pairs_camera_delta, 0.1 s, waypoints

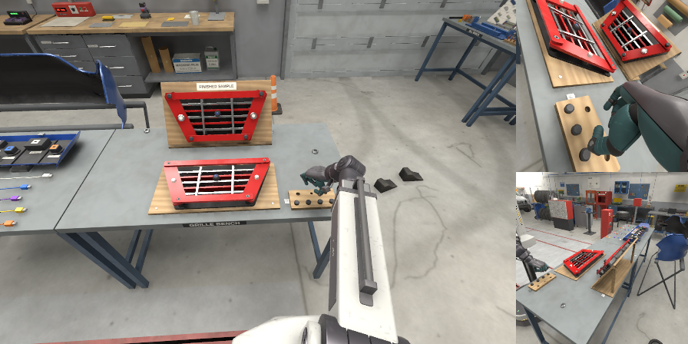R 216 68 932, 0 68 74, -63 -57 53, 16, tips 17 23 104, 17 72 106, 6 36 87, -8 31 78, -18 32 70. Base. Head -3 47. Camera 803, 0 -68 -73

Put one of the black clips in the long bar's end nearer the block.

position x=+48 y=+34 z=+15 rotation rx=-0.4 ry=-2.0 rz=-2.9 grip=-4 thumb thumb_x=+0 thumb_y=+2 thumb_z=-1 index index_x=+0 index_y=-5 index_z=-1 middle middle_x=+0 middle_y=+0 middle_z=-2 ring ring_x=+0 ring_y=+0 ring_z=-1 little little_x=+0 little_y=+0 little_z=+1 | base forward=+0 left=+0 turn_left=+0.0 | head pan=-0.6 tilt=-0.2
